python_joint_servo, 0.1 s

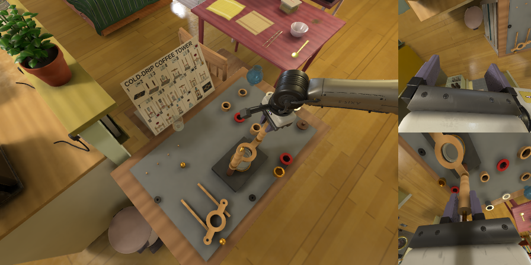R joints 92 59 -112 112 -97 71 137, 465 -314 279, 0 0 -100, 99 12 0, 23. L joints 22 112 -8 115 115 -94 20, 331 497 570, 0 0 -100, 0 -100 0, 94. Torso joints 749. Base. Head -15 63. Camera 221 -16 838, 43 -11 -89, -25 -97 0
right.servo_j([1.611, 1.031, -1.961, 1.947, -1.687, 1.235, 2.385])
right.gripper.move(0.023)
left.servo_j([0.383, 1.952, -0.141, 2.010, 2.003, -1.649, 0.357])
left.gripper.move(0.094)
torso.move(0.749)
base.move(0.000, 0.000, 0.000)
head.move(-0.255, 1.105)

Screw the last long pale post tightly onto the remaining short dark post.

right.servo_j([1.595, 1.031, -1.944, 1.944, -1.692, 1.241, 2.837])
right.gripper.move(0.014)
left.servo_j([0.385, 1.951, -0.144, 2.011, 2.001, -1.648, 0.358])
torso.move(0.750)
head.move(-0.252, 1.105)
